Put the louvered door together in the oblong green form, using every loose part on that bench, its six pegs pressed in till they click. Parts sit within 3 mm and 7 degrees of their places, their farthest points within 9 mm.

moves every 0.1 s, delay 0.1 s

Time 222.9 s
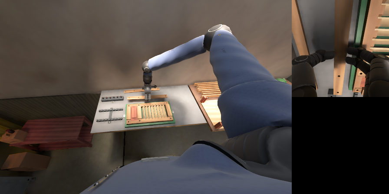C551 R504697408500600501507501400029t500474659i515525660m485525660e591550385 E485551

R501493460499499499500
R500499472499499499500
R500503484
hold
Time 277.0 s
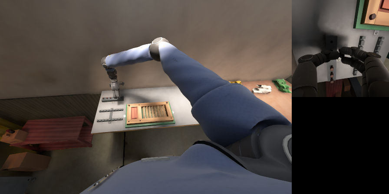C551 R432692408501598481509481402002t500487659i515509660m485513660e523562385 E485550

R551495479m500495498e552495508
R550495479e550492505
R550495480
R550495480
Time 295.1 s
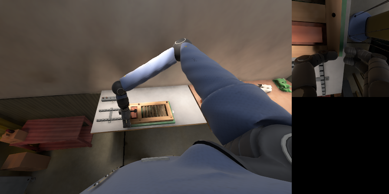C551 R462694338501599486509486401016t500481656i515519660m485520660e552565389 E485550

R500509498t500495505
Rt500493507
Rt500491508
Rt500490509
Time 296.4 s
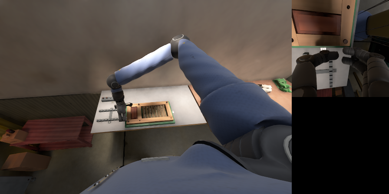C551 R452688350501599485509485402008t500484657i515515659m485515659e545560389 E485550

R462497540499500501500
R464500538
R463499539500500500500
R462498539
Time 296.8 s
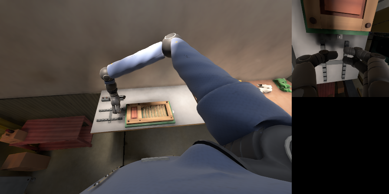C551 R437688367501598482509482402013t500482659i515517660m485517660e534559388 E485550

R462499540500500500500
R463499540e461499489
R463499540500500501500e456499488
R462498539
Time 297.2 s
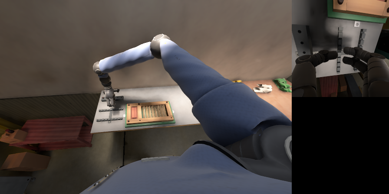C551 R422688384502598481509481402013t500482659i515517660m485517660e519559385 E485550

R463499539
R463500539501500500500
R466504536500500500500
R470508530e437514466
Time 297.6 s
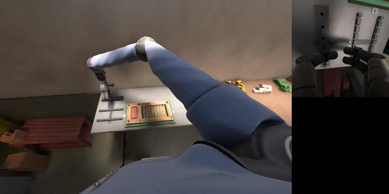C551 R407688402502598480509480402013t500482659i515517660m485517660e498560377 E485550

R479511521e450514469
R488513511e466517477
R497511503
R501506499
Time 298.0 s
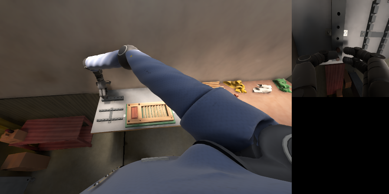C551 R398692412502598479510479403013t500482659i515517660m485517660e479565366 E485550

hold
hold
hold
hold
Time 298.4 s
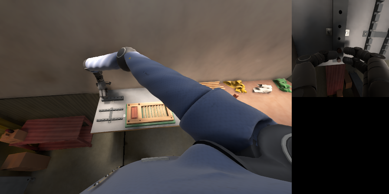C551 R397694412502598480510480402013t500482659i515517660m485517660e478566365 E485550

hold
R503499498
hold
hold
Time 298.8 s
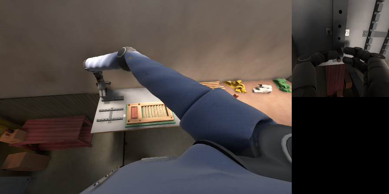C551 R398694412502598481510480402013t500482659i515517660m485517660e479566366 E485550

hold
R500505498500501500500
R499510498
R500512498
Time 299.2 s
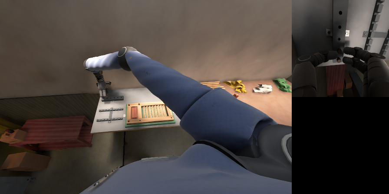C551 R398694412502598480509480402013t500482659i515517660m485517660e479567366 E485550

R500509498
R501509498500500500500
R501507498
R501504498
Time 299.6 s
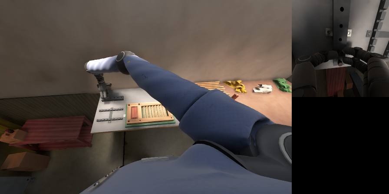C551 R398699412502598480509480402013t500482659i515517660m485517660e476571364 E485550

hold
hold
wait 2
Rt500505500i500496500m500496500
Rt500506500
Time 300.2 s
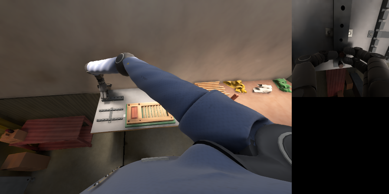C551 R398701412502598480509480402013t500482659i515517660m485517660e476572363 E485550

Ri500495500m500495500
Rt500501500i500495500m500495500
Rt500498500i500501500m500495500
Rm500495500
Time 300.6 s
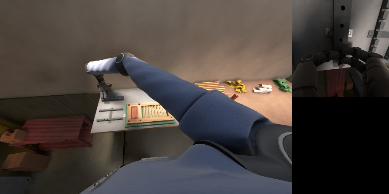C551 R398701412502598480509480402004t500486659i515513660m485512660e476572363 E485550

Rt500501499i500499500m500500499
Rt500504498i500496499m500499499
R502498498t500503498m500500499
R502491498t500503499m500499499
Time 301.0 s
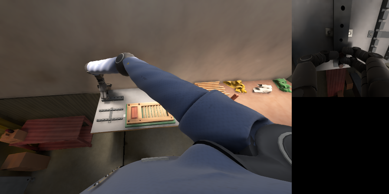C551 R398701412502598480509480402004t500485659i515513660m485510660e476572363 E485550

R502484498t500503499m500498499
R502479498
R503478497i500497499
R509474495t500503498m500498499
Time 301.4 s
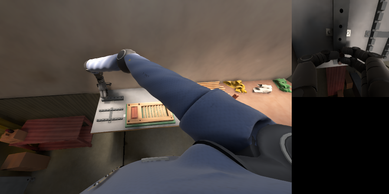C551 R398696412502598481509480402002t500486659i515512660m485510660e478568365 E485550

R517470493
R530476488
R542484484t500504498i500496498m500497499
R550492481i500495498
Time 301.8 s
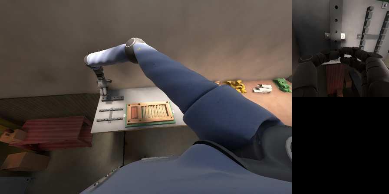C551 R404685410501598481509481402002t500486658i515512660m485510659e492557374 E485550

R553496480e558490523
R553500478t500505498
R553499479
R552500479499499499500
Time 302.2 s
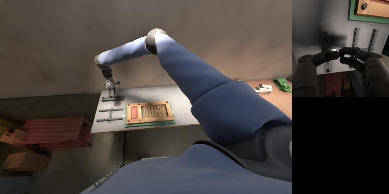C551 R425684402501598481508481402001t500487658i515511660m485509659e518552384 E485550

R552500480
R553500479
R552499479
R552500479e549497503
